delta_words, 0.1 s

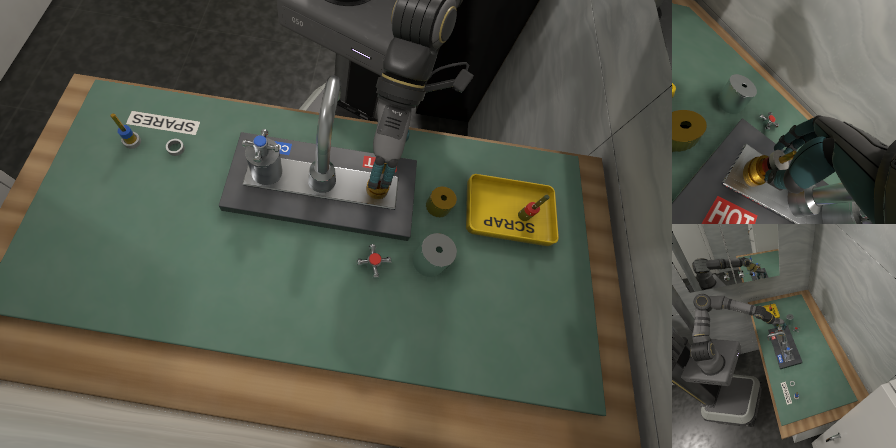R 100 519 307, -1 100 -4, -32 -4 -94, 25, tips 12 20 104, 20 56 105, 4 57 105. Base. Camera 616, 5 92 39, 100 -5 0

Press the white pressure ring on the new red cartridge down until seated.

R up 12 away 1 tipaway 0 open 10t501495500i500506500m501504500 B500500500
